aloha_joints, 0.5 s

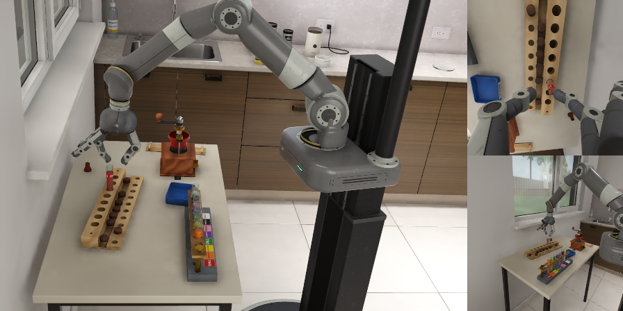R joints 22 44 -6 87 -8 53 -24, 634 -273 180, 6 -2 -100, 94 -34 6, 31, tips 0 -28 175, 30 122 159, 0 26 178, -30 119 162. Torso joints 872. Base. Camera 887 1380 1059, -33 -83 -45, -94 33 9
[0.378, 0.775, -0.098, 1.524, -0.137, 0.917, -0.416, 0.20, 0.000, -0.028, 0.175, 0.030, 0.122, 0.159, 0.000, 0.026, 0.178, -0.030, 0.119, 0.162, 0.872, 0.000, 0.000, 0.000]

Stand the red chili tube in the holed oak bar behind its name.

[0.418, 0.866, -0.098, 1.406, -0.140, 0.941, -0.452, 0.20, 0.000, -0.029, 0.175, 0.030, 0.126, 0.156, 0.000, 0.026, 0.178, -0.030, 0.124, 0.157, 0.872, 0.000, 0.000, 0.000]
